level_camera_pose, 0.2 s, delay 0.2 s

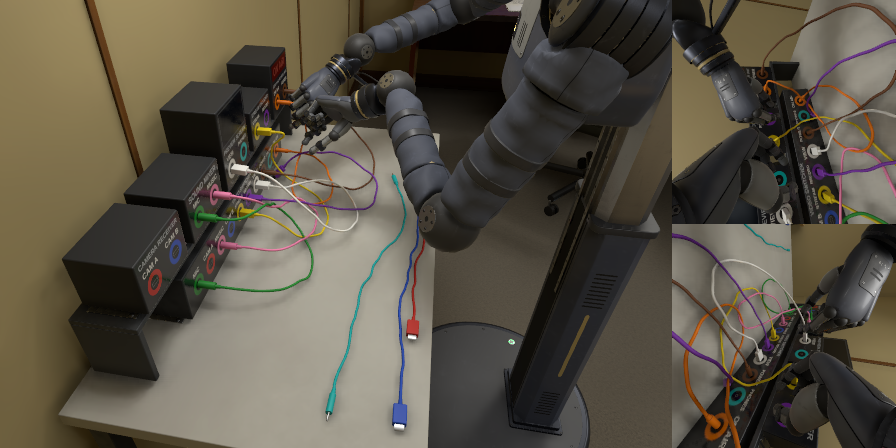R -101 513 1063, -75 65 13, -17 0 -99, 8, tips 12 30 123, 20 64 127, 6 43 74, -10 40 64, -21 39 59. L -55 502 921, -70 65 -30, 40 1 -92, 15, tips 15 -26 124, 15 -68 125, 6 -43 74, -10 -41 66, -22 -39 60. Base. Camera 673, 0 61 79, 100 0 0
R475628516425565513483500401008t500500500i500500500m500500500r500500500l500500500 L486625480430565470540501408015t500500500i500500500m500500500r500500500l500500500 B500500500

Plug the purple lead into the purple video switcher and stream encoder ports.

R485636515425566509488500401009t502499501i497500500r500500501l500500501
